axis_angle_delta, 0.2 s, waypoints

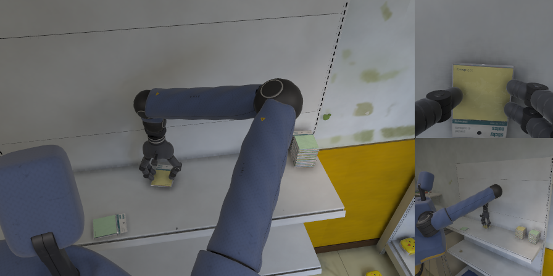R 676 163 39, 0 -1 -100, -23 97 0, 52, tips 0 -38 176, 15 37 178, -15 37 178. Base. Camera -138 -337 1082, 69 27 -67, 35 -94 -1

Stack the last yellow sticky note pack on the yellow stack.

position: 0.6 -1.0 1.7; rotation: -0.03 0.00 1.00 0.5; gripper: 3.7; thumb: 0.0 0.9 -0.2; index: 0.0 -0.7 -0.1; middle: 0.0 -0.7 -0.1
base: 0.0 0.0 0.0
